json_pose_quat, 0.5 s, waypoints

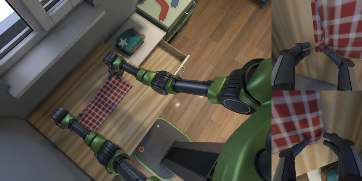R 657 -156 786, 29 0 -96, 96 0 29, 35, tips 0 -27 145, 12 25 147, -12 25 147. L 653 272 786, 29 -1 -96, -94 17 -29, 34, tips 0 26 145, 12 -25 147, -12 -25 146. Base. Camera 285 133 1918, 15 -24 -96, -79 -61 3
{"right": {"position": [0.657, -0.156, 0.786], "rotation": [0.102, 0.700, 0.699, 0.104], "gripper": 0.035, "thumb": [0.000, -0.027, 0.145], "index": [0.012, 0.025, 0.147], "middle": [-0.012, 0.025, 0.147]}, "left": {"position": [0.653, 0.272, 0.786], "rotation": [0.112, -0.636, 0.758, -0.097], "gripper": 0.034, "thumb": [0.000, 0.026, 0.145], "index": [0.012, -0.025, 0.147], "middle": [-0.012, -0.025, 0.146]}, "base": [0.000, 0.000, 0.000]}

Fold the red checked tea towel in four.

{"right": {"position": [0.676, -0.159, 0.816], "rotation": [0.146, 0.692, 0.692, 0.145], "gripper": 0.034, "thumb": [0.000, -0.026, 0.145]}, "left": {"position": [0.671, 0.275, 0.815], "rotation": [0.159, -0.629, 0.749, -0.134], "gripper": 0.035, "thumb": [0.000, 0.027, 0.145]}}
